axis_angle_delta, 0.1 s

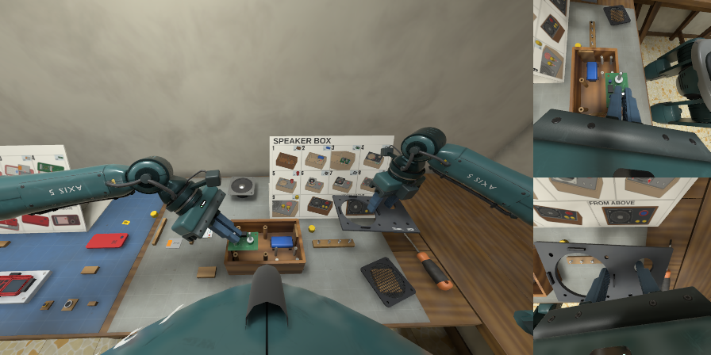R 437 -333 154, -1 0 -100, 23 -97 -1, 46. L 318 74 199, -17 -65 -75, -97 24 1, 5. Base. Head 0 43. Camera 112 0 570, 73 0 -68, 0 -100 0

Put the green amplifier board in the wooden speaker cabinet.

right position: 0.0 0.0 0.0; rotation: 0.94 0.34 -0.02 0.1; gripper: 3.6
left position: 0.8 -4.8 -1.7; rotation: -0.97 -0.23 0.00 0.5; gripper: 0.0
base: 0.0 0.0 0.0
